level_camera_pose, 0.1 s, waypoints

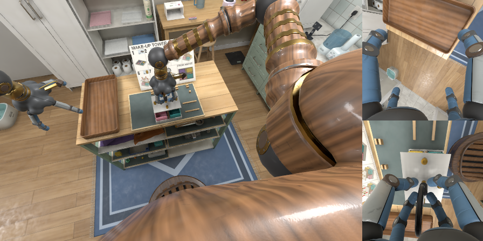R -94 689 534, 0 100 8, -49 7 -87, 36, tips 0 -27 179, 28 0 179, 0 28 179, -27 0 179. L -588 571 398, -19 91 36, 96 26 -15, 195, tips 0 110 179, 110 0 179, 0 -110 179, -110 0 179. Camera 1732, 0 88 48, 100 1 0
R476672383500600508451507413036t500500500i500500500m500500500r500500500 L353643350481591536596526485195t500500500i500500500m500500500r500500500

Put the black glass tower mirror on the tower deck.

R476664384499600508451507413036m500500499
